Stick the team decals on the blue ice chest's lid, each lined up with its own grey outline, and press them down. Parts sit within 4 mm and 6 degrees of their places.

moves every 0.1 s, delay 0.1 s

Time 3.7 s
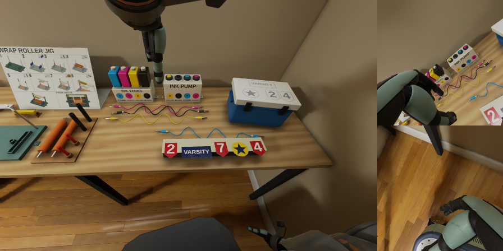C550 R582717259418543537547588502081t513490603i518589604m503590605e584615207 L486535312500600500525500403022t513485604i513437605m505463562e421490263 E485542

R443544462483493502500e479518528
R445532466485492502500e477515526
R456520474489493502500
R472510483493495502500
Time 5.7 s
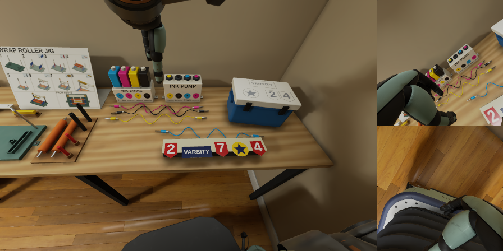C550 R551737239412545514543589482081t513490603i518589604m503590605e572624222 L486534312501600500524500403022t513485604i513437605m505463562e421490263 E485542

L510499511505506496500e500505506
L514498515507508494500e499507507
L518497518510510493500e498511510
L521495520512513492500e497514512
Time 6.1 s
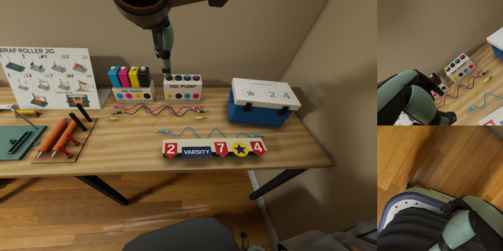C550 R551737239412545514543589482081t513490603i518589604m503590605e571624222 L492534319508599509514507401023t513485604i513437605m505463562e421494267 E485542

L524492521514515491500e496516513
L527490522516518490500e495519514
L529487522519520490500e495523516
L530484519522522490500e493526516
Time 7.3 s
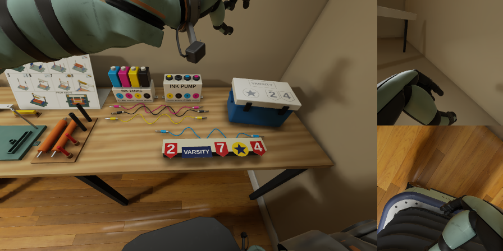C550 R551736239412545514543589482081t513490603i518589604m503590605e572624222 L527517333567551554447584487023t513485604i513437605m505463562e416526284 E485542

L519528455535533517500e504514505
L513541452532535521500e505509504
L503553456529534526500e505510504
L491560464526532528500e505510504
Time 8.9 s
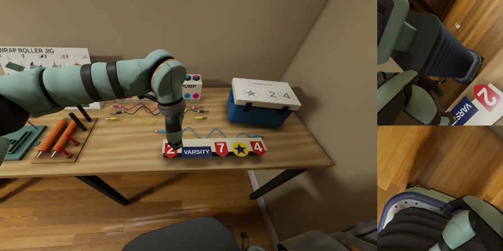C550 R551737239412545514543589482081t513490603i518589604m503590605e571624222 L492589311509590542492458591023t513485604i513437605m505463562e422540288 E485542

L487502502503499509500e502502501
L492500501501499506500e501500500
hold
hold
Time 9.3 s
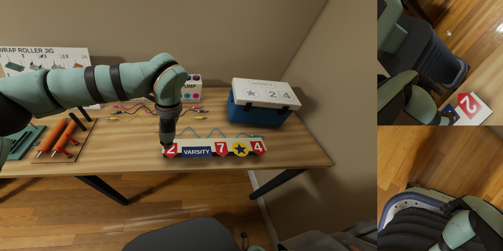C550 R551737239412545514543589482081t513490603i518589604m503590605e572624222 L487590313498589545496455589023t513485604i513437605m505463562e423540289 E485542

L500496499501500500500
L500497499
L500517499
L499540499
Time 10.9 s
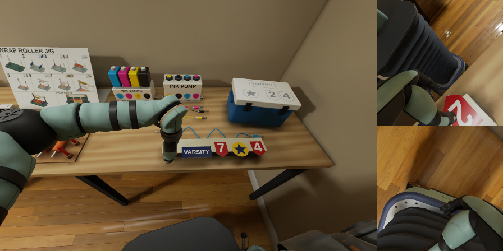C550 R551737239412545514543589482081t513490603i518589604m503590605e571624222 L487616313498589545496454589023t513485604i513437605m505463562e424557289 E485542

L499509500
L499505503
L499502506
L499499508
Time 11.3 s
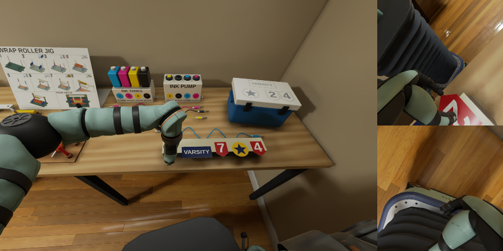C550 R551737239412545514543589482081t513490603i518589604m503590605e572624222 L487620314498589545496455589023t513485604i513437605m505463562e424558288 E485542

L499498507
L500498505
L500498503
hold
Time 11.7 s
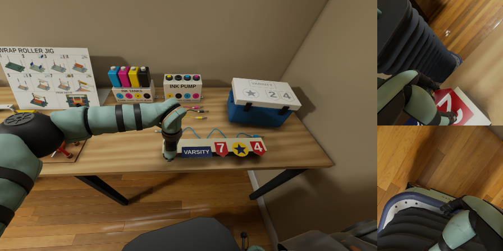C550 R551737239412545514543589482081t513490603i518589604m503590605e571624222 L487620317498589545496455589023t513485604i513437605m505463562e425558289 E485542

L499498499
hold
Lt500497500i500503500
L499499496499500500500t500495500i500505500
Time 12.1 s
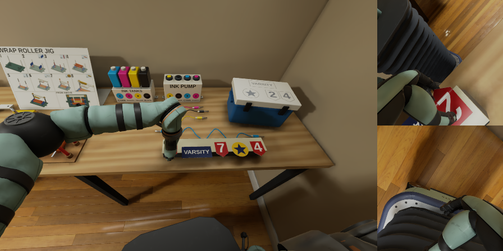C550 R551737239412545514543589482081t513490603i518589604m503590605e571624222 L487620318498589546496454589023t513485604i513437605m505463562e425558289 E485542

L499499494498500500500i500505500
L500498495498500500500t500496500i500505500
L500497496498500499500t500497500i500505500
L500497497498500499500t500497500i500505500
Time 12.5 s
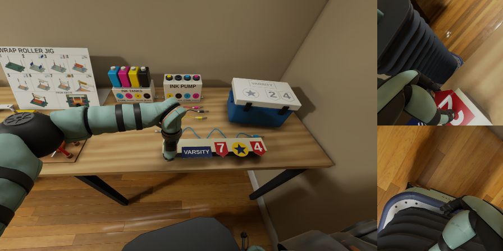C550 R551737239412545514543589482081t513490603i518589604m503590605e572624222 L487620316498590543496456590015t513480604i513442605m505463562e425558289 E485542

L500497497497500500500t500497500i500505500
L500497497t500496500i500506500
L499497497498500500500i500506500
L499497497498500500500t499496500i500506500
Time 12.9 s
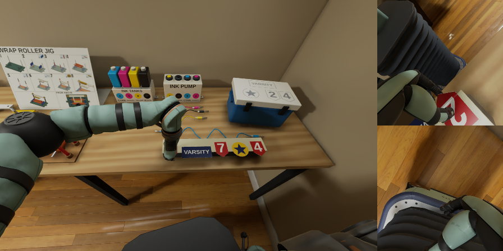C550 R551737239412545514543589482081t513490603i518589604m503590605e572624222 L487619315498592540496460591009t513477604i513448606m505463562e425558289 E485542

L500497498498500500500t500496500i501506500
L500498498t500496500i501506499
Lt500496500i501505499
Lt499496500
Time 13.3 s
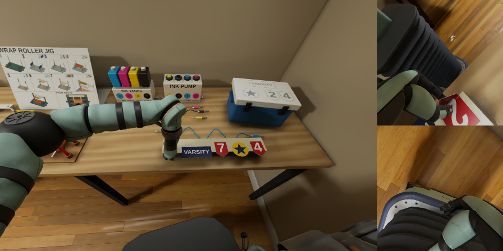C550 R551737239412545514543589482081t513490603i518589604m503590605e571624222 L487619314498593538496462593000t513472604i514456606m505463562e426557289 E485542

L499498499t500496500
Lt500496500
Lt500495500i499500500
Lt500499500i500501500
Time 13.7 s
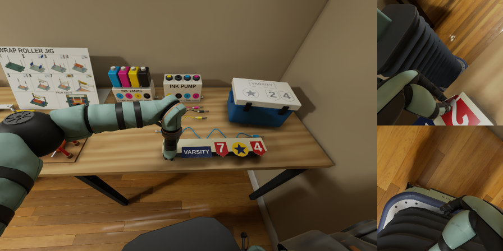C550 R551737239412545514543589482081t513490603i518589604m503590605e571624222 L487619314498593538496462593000t513468605i514456606m505463562e426557289 E485542

Lt500496499i501506498m500500499
Lt501494497i502511496m500500497
hold
Lt501492497m500500497
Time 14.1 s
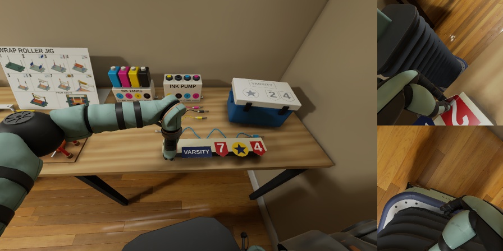C550 R551737239412545514543589482081t513490603i518589604m503590605e571624222 L487619314498593538496462593000t513467605i514457605m505463561e426557289 E485542

Lm500500497
hold
Lm501500497
hold
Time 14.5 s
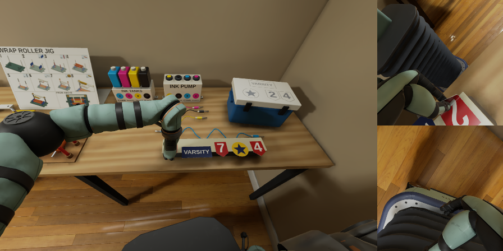C550 R551737239412545514543589482081t513490603i518589604m503590605e571624222 L487619314498593538496462593000t513467604i514458605m505463558e426557289 E485542

hold
L499495500m500500498
L499491502502499500500
L499487503504499500500
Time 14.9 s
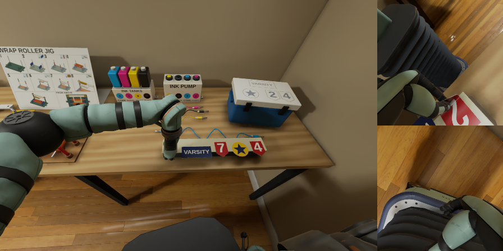C550 R551737239412545514543589482081t513490603i518589604m503590605e571624222 L487618315498593538495462592000t513467604i514458605m506463555e425556289 E485542

L500483504505500500500m500499498
L500478506504500500500e499490501
L499474507502500500500
L499468508502500500500
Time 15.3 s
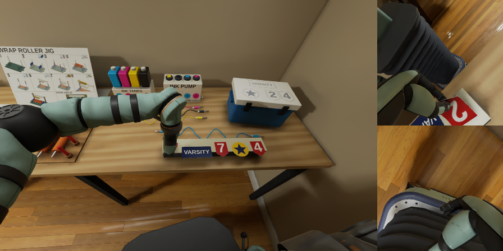C550 R551736239412545514543589482081t513490603i518589604m503590605e572624222 L487611317498590543495457590000t513466604i514458605m506462553e425553289 E485542

L499463508504500500500
L499464504
L499466500
L500459499
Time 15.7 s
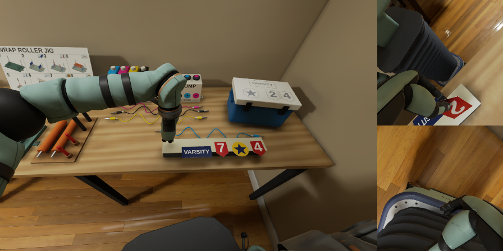C550 R551736239412545514543589482081t513490603i518589604m503590605e572624221 L486596320498588547495453588000t513466604i514458605m506462553e425543289 E485542

L500449499
L500453499
L500465499
L499480499
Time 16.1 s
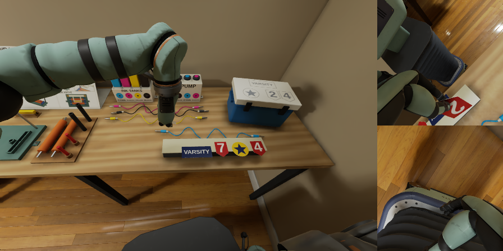C550 R551736239412545514543589482081t513490603i518589604m503590605e572624221 L487576320498588547495453588000t513466604i514458605m506462553e426529287 E485542

hold
hold
hold
hold
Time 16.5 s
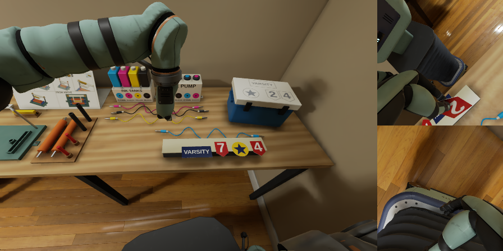C550 R551736239412545514543589482081t513490603i518589604m503590605e572624221 L486573320498589546495454588000t513466604i514458605m506462553e426528287 E485542

B501499496
B504497488
B507495478
B510493469
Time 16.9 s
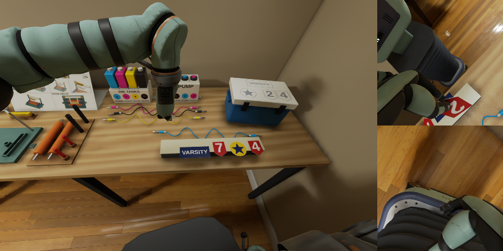C550 R551736240412545514543589482081t513490603i518589604m503590605e572624222 L486573321498588547495453588000t513466604i514458605m506462553e426528288 E485542

B513491461
B515488453
B517486445
B519485438
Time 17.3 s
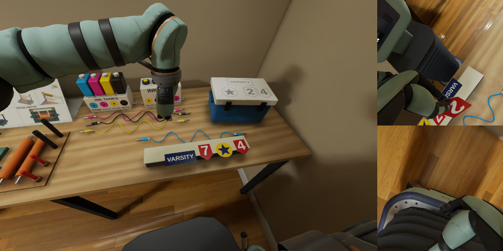C550 R552736239412545514543589482081t513490603i518589604m503590605e572624222 L487573320498589546495454588000t513466604i514458605m506462553e427528287 E485542

B521484433
B523482428
B524481424
B524480422
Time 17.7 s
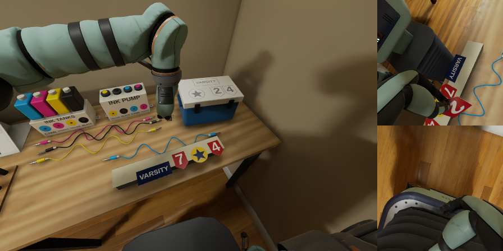C550 R552736239412545514543589482081t513490603i518589604m503590605e572624221 L487573320498589546495454588000t513466604i514458605m506462553e427528287 E485542

B524480421
B524480420
B525480420
B524480423
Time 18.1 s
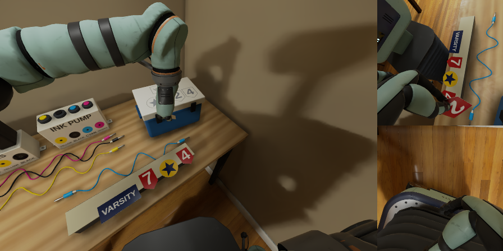C550 R551736239412545514543589482081t513490603i518589604m503590605e571624222 L487573320498589546495454588000t513466604i514458605m506462553e423528283 E485542

B523481426
B522483430
B520484434
B518485440
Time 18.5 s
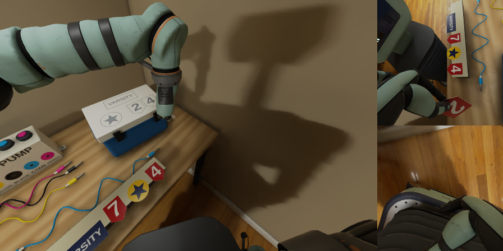C550 R551736239412545514543589482081t513490603i518589604m503590605e571624221 L486573320498589546495454588000t513466604i514458605m506462553e424528283 E485542

B517487448
B514489456
B512491463
B509494472
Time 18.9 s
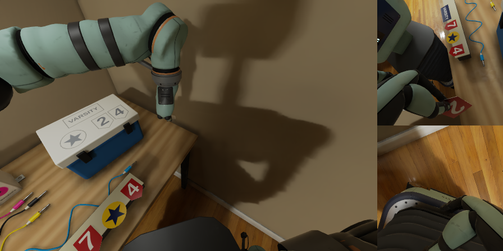C550 R551736239412545514543589482081t513490603i518589604m503590605e571624221 L486573320498589546495454588000t513466604i514458605m506462553e426528287 E485542

L499498498 B506496481
B503498491
hold
hold
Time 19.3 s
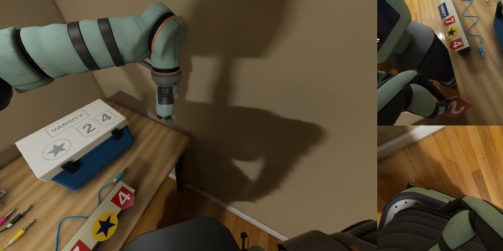C550 R551736239412545514543589482081t513490603i518589604m503590605e571624221 L486573320498589546495454588000t513466604i514458605m506462553e426528287 E485542

E503500
E520501
E549502
E583503
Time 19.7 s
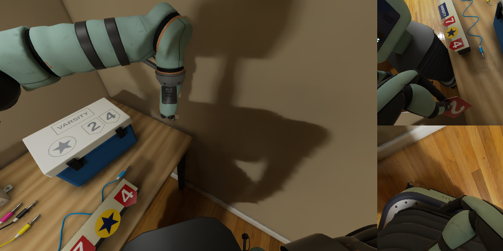C550 R552736235413545520541589479081t513490603i518589604m503590605e571624216 L494573321501589546502454589000t513466604i514458605m506462553e431528293 E490542

E611505
E627505
E628505
E613505
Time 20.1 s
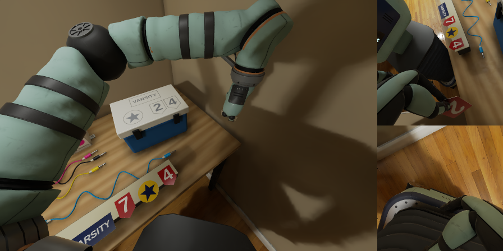C551 R549736209434545560526589462081t513490603i518589604m503590605e556624183 L540572313524589540544453577000t513466604i514458605m506462553e471527318 E519543

Lt501493497 E584504
Lt502493498i501507497
Lt502494498i501506497
Li501507497
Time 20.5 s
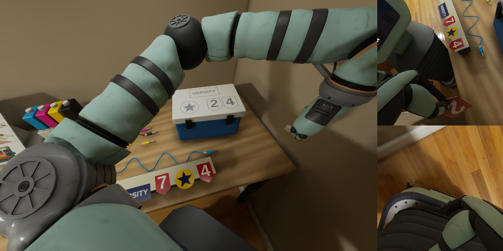C550 R542736197453545576514589456081t513490603i518589604m503590605e542624170 L562572299534589532564453561000t513467604i514458605m506462553e497527323 E535544

hold
hold
Li502507498
hold
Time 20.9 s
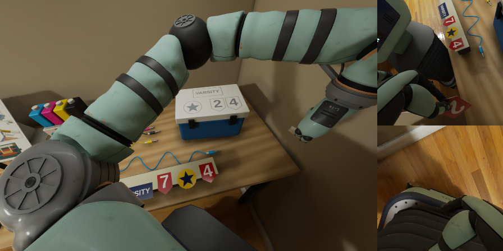C550 R541736196454545576514589456081t513490603i518589604m503590605e541624169 L562572298534589531564453561000t513467604i514458605m506462553e498527323 E536544

L497499501500499500500
L492499507500495500500i500507497
L484498516500490499500t501493497i500507497
L472498530500482498500
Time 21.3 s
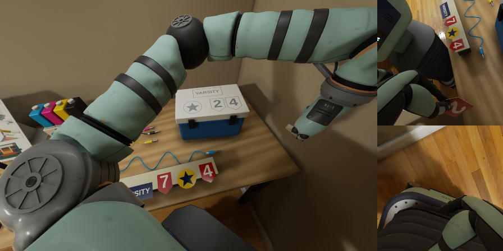C550 R541736196454545576514589456081t513490603i518589604m503590605e541624169 L559572302532588534559453566000t513467604i515458605m506462553e494528326 E536544

L463499541499476498500t502492498
L460499545499474498500
L461499545500473498500
L462499545501473498500
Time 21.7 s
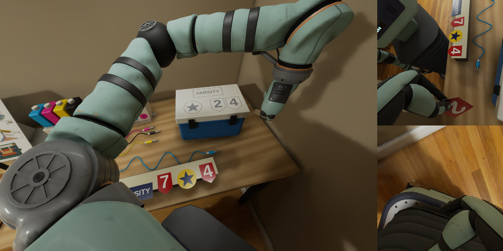C551 R542736196454545576514589456081t513490603i518589604m503590605e541624169 L543572321521588544528452583000t513466604i515458605m506462553e474531336 E536544

L463499545501474499500
L464499545501474499500i501509497
L466501543501476498500
L472508535501481499500
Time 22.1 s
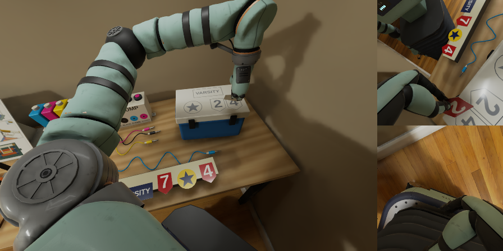C550 R542736196454545576514589456081t513490603i518589604m503590605e541624169 L526573341505587549493451587000t513466604i516458605m506462553e454533339 E536544

L480513524501486500500
L491514511
L498512502
hold
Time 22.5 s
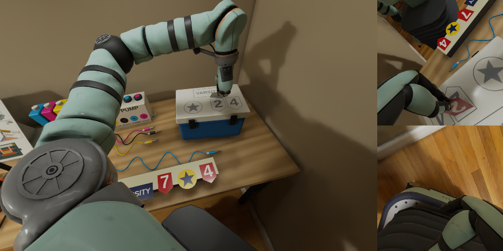C551 R542736196454545576514589456081t513490603i518589604m503590605e542624169 L521579348499587550482451585000t514467604i516459605m506462553e449536339 E536544

L500500498
hold
hold
hold
hold
